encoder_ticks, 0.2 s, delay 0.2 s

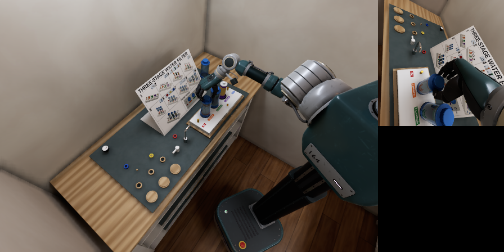R joints -42 17 71 101 72 -73 -50, 117 -564 186, 0 0 -100, 99 -17 0, 46, tips 15 16 124, 21 77 126, 4 78 125, -12 78 122, -28 79 109. Torso joints 898. Base. Camera 480 54 954, -22 -52 -82, -92 39 0
1574,2239,2860,3199,2871,1222,1480,46,15,16,124,21,77,126,4,78,125,-12,78,122,-28,79,109,898,0,0,2048

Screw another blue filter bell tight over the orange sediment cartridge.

1545,2344,2834,3081,3025,1105,1183,46,15,16,124,21,77,125,4,78,125,-12,78,121,-28,80,109,898,0,0,2048
